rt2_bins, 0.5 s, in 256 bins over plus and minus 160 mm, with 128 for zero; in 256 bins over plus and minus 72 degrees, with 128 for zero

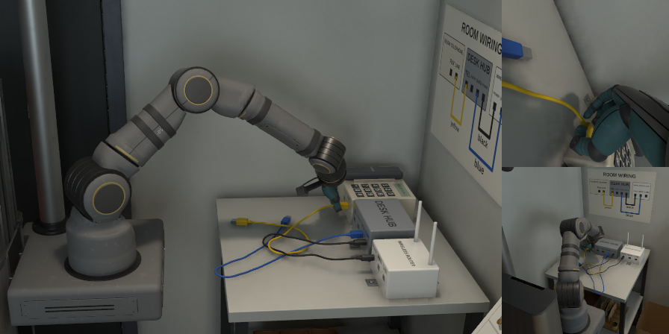R 573 210 30, 36 2 -93, -2 100 2, 6, tips 15 26 90, 15 53 91, 5 36 62. Base. Camera 220 -1265 767, 9 92 -39, 100 -9 2

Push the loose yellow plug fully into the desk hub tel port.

0 112 127 144 129 127 139 206 127 123 128 128 133 128 128 128 128 128 128 128
